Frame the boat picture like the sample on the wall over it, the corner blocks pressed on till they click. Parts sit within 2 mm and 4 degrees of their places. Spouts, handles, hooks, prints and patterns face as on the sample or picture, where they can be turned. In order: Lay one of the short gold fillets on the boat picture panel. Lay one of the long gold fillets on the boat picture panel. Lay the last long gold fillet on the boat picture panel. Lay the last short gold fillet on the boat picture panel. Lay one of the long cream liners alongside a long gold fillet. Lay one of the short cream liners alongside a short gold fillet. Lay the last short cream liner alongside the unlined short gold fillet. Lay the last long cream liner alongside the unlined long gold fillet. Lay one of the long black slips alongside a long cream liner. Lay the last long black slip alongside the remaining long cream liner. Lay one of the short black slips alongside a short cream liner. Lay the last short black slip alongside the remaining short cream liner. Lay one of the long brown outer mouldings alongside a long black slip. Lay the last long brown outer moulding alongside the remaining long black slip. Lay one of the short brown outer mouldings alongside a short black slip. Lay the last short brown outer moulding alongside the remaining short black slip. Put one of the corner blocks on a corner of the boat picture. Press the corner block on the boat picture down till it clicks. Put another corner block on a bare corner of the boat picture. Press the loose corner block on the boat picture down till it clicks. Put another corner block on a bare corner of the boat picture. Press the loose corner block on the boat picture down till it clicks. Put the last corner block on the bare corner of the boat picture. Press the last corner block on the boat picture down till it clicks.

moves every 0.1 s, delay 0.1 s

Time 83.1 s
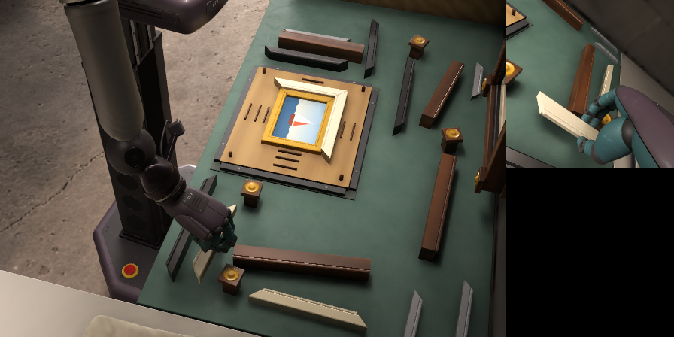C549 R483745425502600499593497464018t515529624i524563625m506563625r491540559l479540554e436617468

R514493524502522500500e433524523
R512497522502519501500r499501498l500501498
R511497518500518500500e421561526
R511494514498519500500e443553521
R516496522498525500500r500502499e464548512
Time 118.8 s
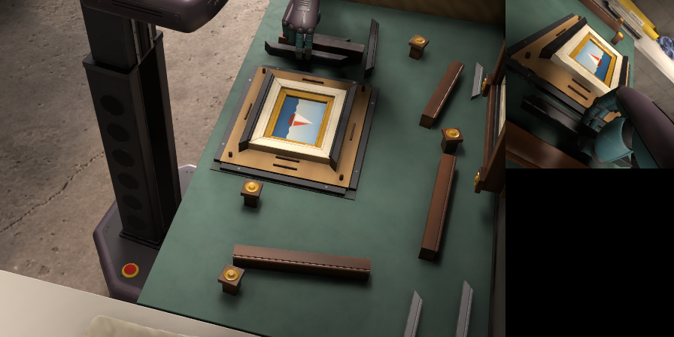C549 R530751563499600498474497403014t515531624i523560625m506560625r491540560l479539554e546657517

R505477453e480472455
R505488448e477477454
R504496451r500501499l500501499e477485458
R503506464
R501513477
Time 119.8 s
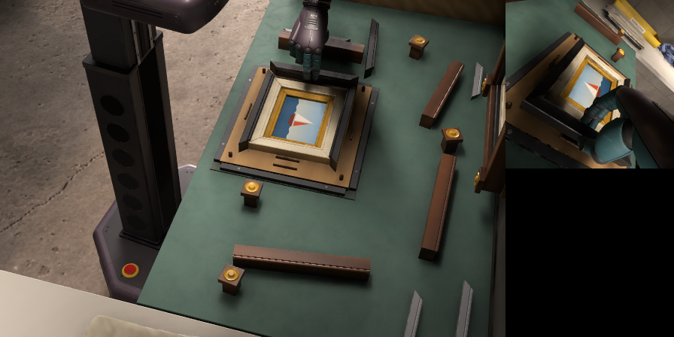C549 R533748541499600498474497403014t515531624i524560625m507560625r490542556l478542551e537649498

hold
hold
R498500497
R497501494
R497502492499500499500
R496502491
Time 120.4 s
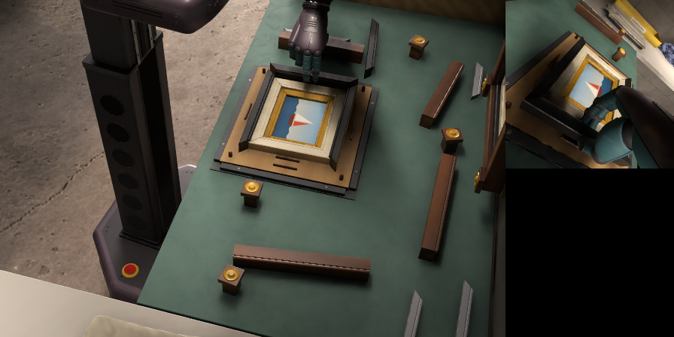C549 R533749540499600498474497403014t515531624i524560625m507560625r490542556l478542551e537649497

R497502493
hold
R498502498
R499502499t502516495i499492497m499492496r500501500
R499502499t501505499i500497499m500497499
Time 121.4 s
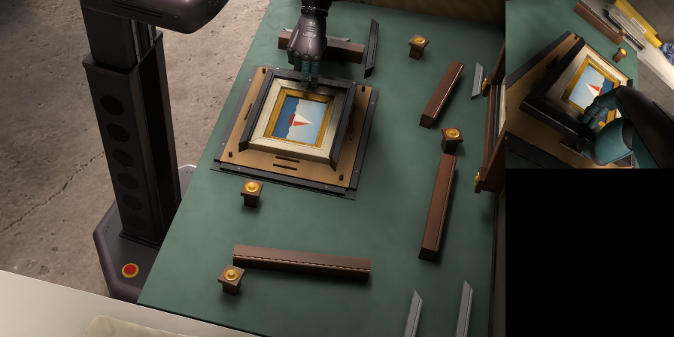C549 R532750538500600497474497403022t515526624i524564625m507564625r490542556l478542551e537649497

R504483504500494500500t500499500i500504500m500504500r500499507l501498506
R509482509500487500500
R517486517500478500500r500500504l500500503e508489516
R524492524500470500500l500500502
R530497529500463500500r500500502l500500502
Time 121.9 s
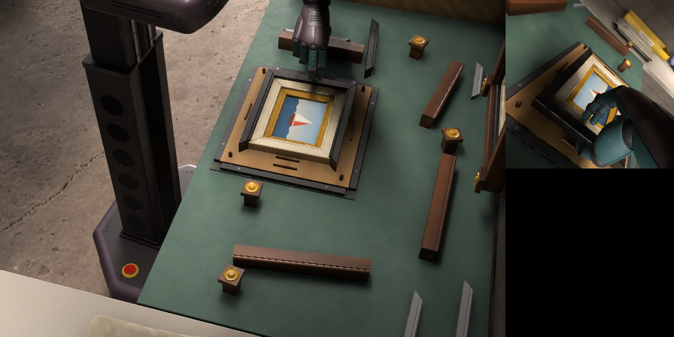C549 R536745542500600497490497401030t515525624i524569625m507570625r490540564l478540557e538645499

R534499533500458500500
R535499535500455500500e511488528
R536499535500454500500
R536499535500454499500
R536499535501454499500
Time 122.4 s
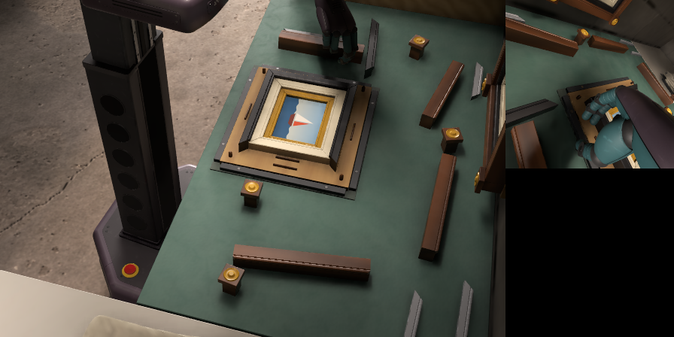C549 R550745555501600497547497412030t515525624i524569625m507570625r490540566l478539559e543641510

R536498535501454499500e499484510
R536498535500454500500e498485506
R534499532500456500500
R531501529500460500500
R525506524501468499500
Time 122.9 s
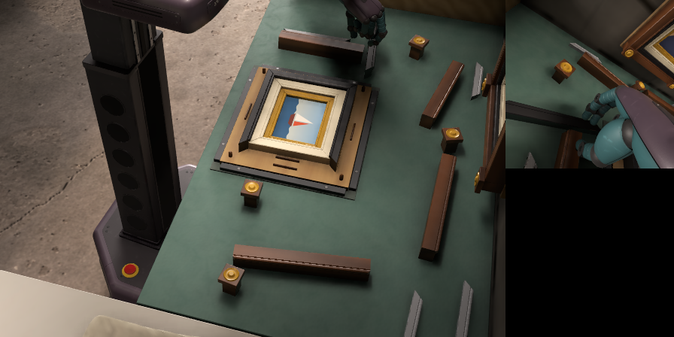C549 R564745569502600498590498456030t515525624i524569625m507570625r490540566l478539559e543634515

R518511518501476499500
R511514511501485499500
R505514505
R501510501
hold
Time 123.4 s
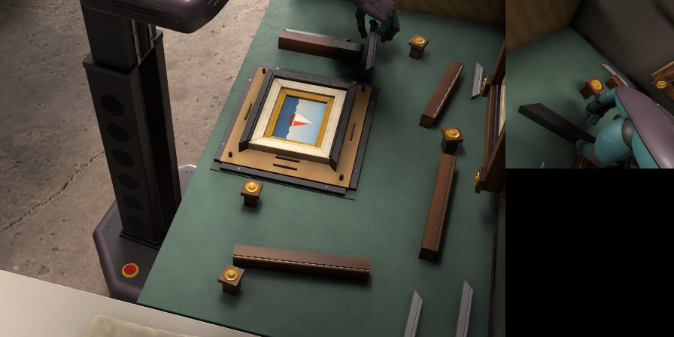C549 R571749575502600500598498482030t515525624i524569625m507570625r490540566l478539559e543635516

R498501499500500500500
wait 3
R499499500
R499500500
R499505500
R499511500e503513500
R499514500
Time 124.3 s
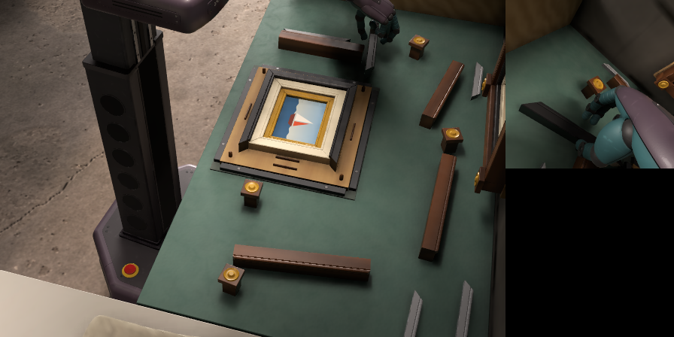C549 R571751575502600500598498482030t515525624i524569625m507570625r490540566l478539559e544636517

R500513500
R500509499
Rt500505500i500495500m500495500
hold
Ri500495500m500495500
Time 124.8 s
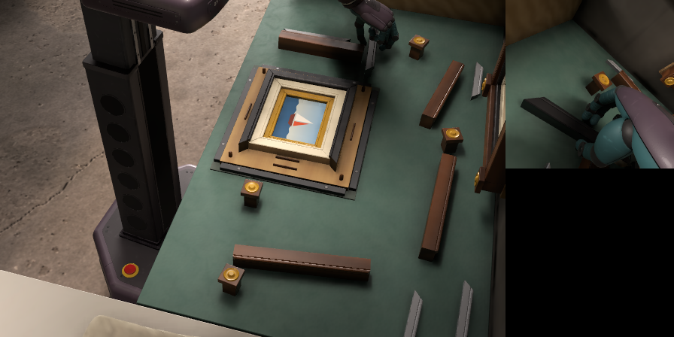C549 R571755575502600500598498482025t515527624i524567625m507567625r490540566l478539559e545641517

Rt500504500i500495500m500495500
Ri500495500m500495500
Rt500501500i500495500m500495500
Rt500504499i499498499m500499499
Rt501513496i499495498m499496498r500500498l501500499
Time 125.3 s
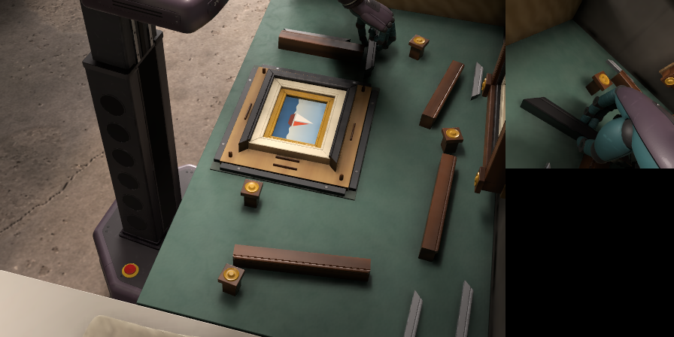C549 R571755575502600500598498482017t515529625i524561626m507562626r490540566l478539559e545641517

Rt502521493i498493497m499493496r500500497l501500497
Rt502522493i498490497m499491496
R499497500m500490496r500500497
R499490500i499489496r500500497l500500498
R499480500l500500498
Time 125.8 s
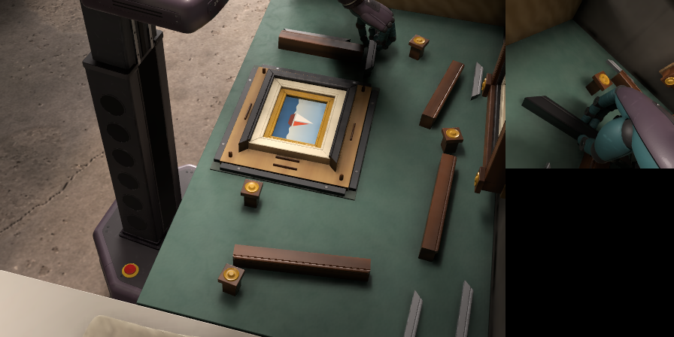C549 R571755575502600500598498482015t515532624i523562625m506562625r491540562l479539556e545641517

R498466499m499490496r500500497l500501498
R497456497e487463492
R493453488500497500500i498490497r499501497l500501498e480457482
R488457477500493500500e473457472
R479470458500487500500e463461456
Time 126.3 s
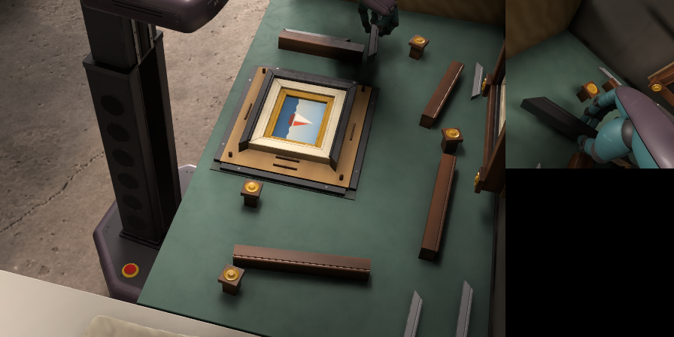C549 R571743575503600500598497483014t515532624i524561625m507561625r490540559l479540553e541629514

R471482441500481500500r500501499l500501498e452467441
R463492426500475500500e438473429
R457497417500471500500e422477422
R453499415500469500500r500501499e408482424
R451500416500468500500e397488430
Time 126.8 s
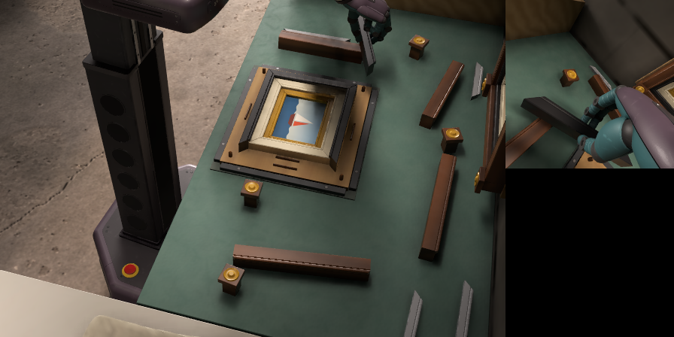C549 R559735548503600500599497513014t515532624i524561625m506561625r490542557l478542551e514615485

R452500419500468501500e390495440
R453500422499468501500
R455500425499468500500
R456500429499468500500
R457500432499468500500
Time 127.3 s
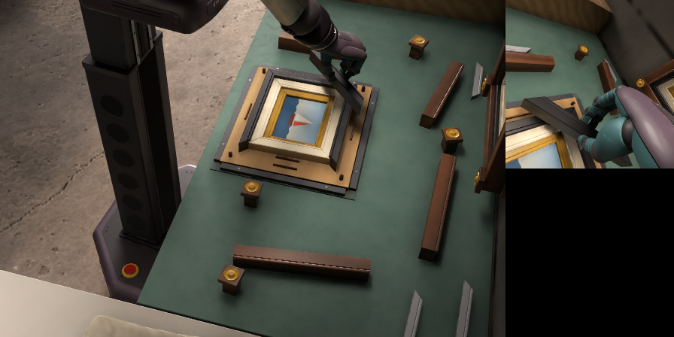C549 R541735517502600501584497555014t515532624i524561625m506561625r490542556l478542551e471616465

R458500436500468501500
R460500441500468501500e446524494
R462500446500469501500
R466499453500470501500
R470499460500472501500
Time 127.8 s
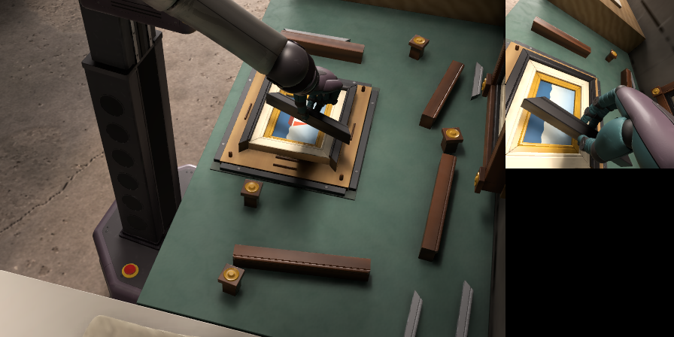C549 R527735495502600502556498583014t515532624i524561625m506561625r490542556l478542551e450624461

R476499470500477501500
R482501479500482501500
R490507488500489500500
R495515495500494500500
R498525499
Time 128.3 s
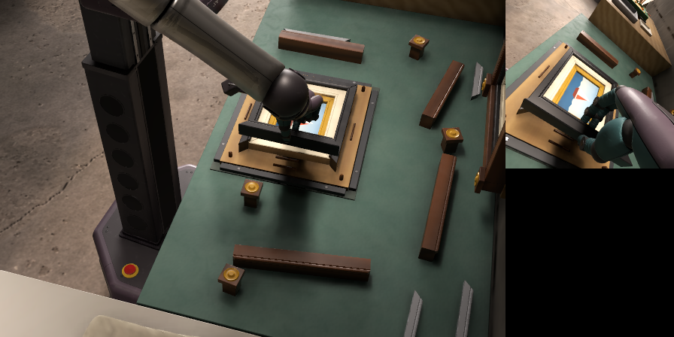C549 R517736482501600502527498596014t515532624i524561625m506561625r490542556l478542551e446629460

R499531500
R500530501
R499525501
R500516502
hold
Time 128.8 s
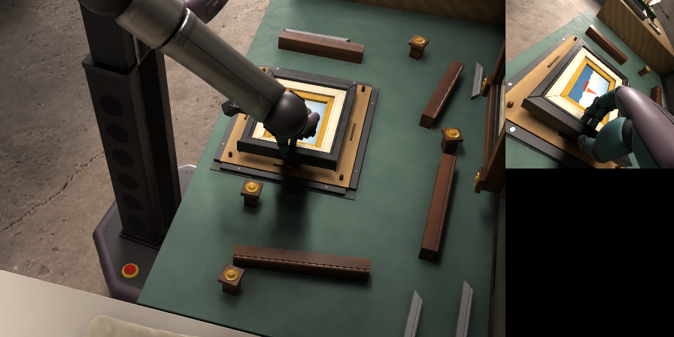C549 R517747481501600502526498597014t515532624i524561625m506561625r490542556l478542551e449636458

hold
hold
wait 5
R500500504501499500500
R501501508502499501500
R502502510
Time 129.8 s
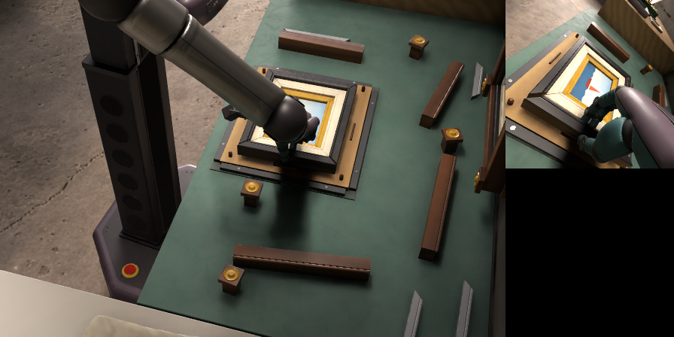C549 R517749482501600502526498597014t515532624i524561625m506561625r490542556l478542551e449637457

R502502511502499501500
R501502509
R501502506
R500502503
R500502502t500515495i499492497m499493497
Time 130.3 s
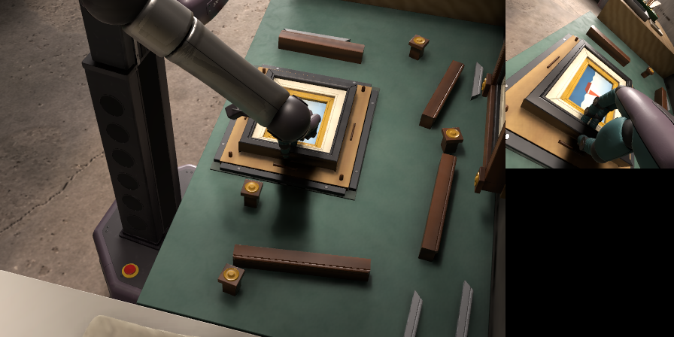C549 R518750485500600505525496597014t515532624i524561625m506561625r490542556l478542551e451639457

R500502501t500505499i500497499m500497499
Rt500499500i500501500m500501500
R500501501t500497500i500503500m500503500
R499499501t500496500i500505500m500506500
R499494500t500495500i500507500m500507500r500500503l500498504
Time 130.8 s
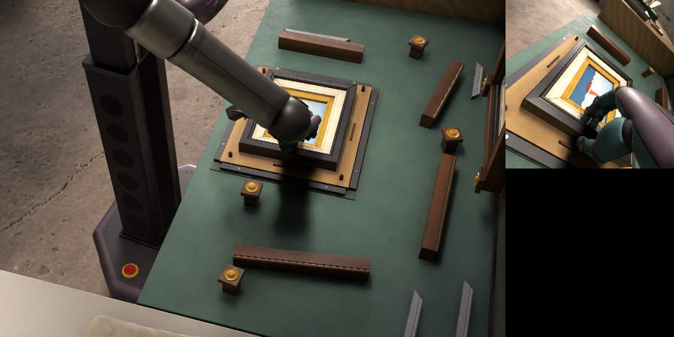C549 R518751485500600505524496597019t515529624i524563625m506563625r490542556l478542551e452640457

R499488498t500497500m500506500r500499504l500499503
R500483488i500502500m500502500r500500505l501498506
R501482477499499500500t500495500i500505500m500505500r500500504
R502486458499498500500t500494500i500505500m500505500r500500504l500500503
R503492443498496500500l500500502
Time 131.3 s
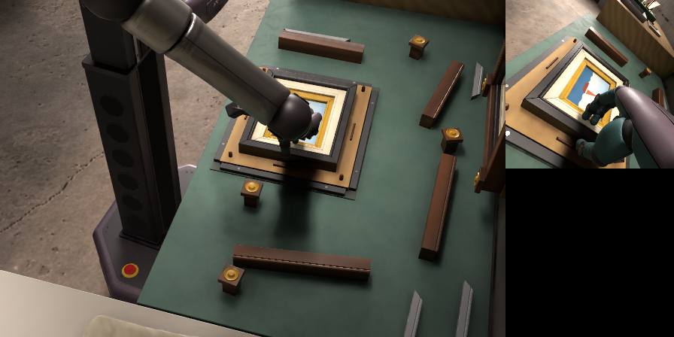C549 R518746482500600504524496597030t515525624i524570625m506570625r490542561l479539556e451637457

R504497429498495500500r500500502l500500502e510517495
R505499420498495500500r500500502
R504499415498495500500r500499501
R503499415497495501500r500499501
R504499419497495501500
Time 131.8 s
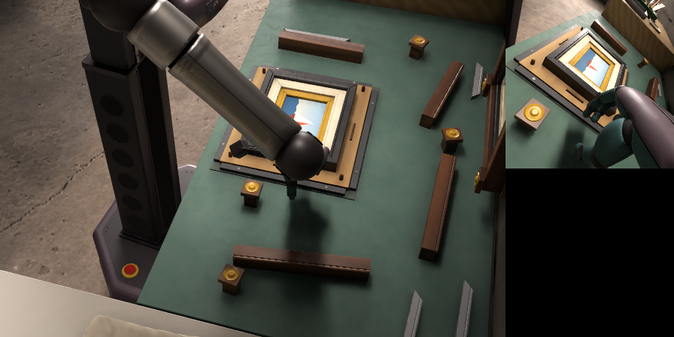C549 R520745451500600502518498598039t515519624i524574625m506574625r490541565l478539559e457644455

R504500425497495501500r500499501
R503504439
R502507454498497500500
R500509472
R500509486
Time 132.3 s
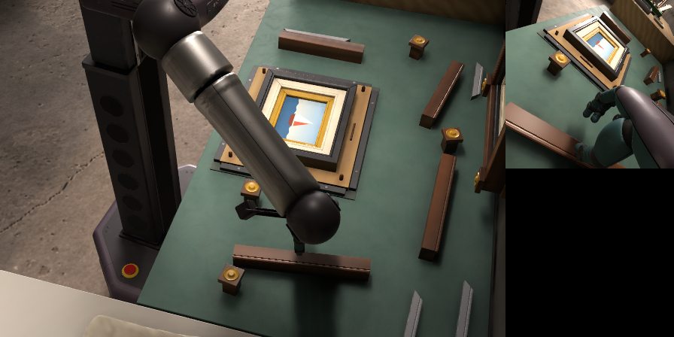C549 R522746424499600500512500599040t515519624i524574625m506574625r490540566l478539559e471656455

R500507495
hold
hold
hold
R499499501
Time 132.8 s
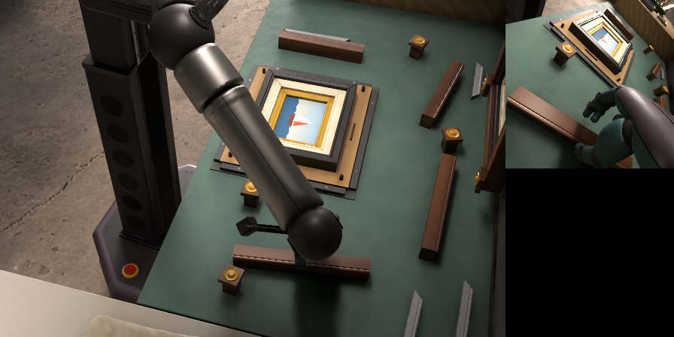C549 R522748421499600499512501599040t515519624i524574625m506574625r490540566l478539559e473658455

hold
R499502501
R500507501499500500500
R500512501
R500513501
R500510501
R500506501
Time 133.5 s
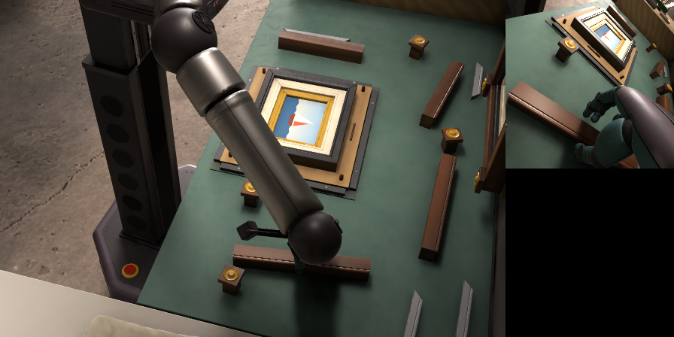C549 R522752421499600498512502599040t515519624i524574625m506574625r490540566l478539559e474660455

Rt500505500i500495500m500495500
hold
Rt500505500i500495500
Rt500504500i500495500m500495500
Rt500504500i500495500
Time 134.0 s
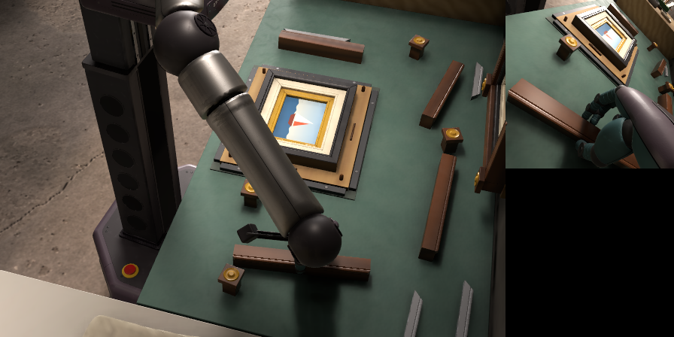C549 R523753421499600498512502599029t515525624i524568626m506569625r490540566l478539559e475662455

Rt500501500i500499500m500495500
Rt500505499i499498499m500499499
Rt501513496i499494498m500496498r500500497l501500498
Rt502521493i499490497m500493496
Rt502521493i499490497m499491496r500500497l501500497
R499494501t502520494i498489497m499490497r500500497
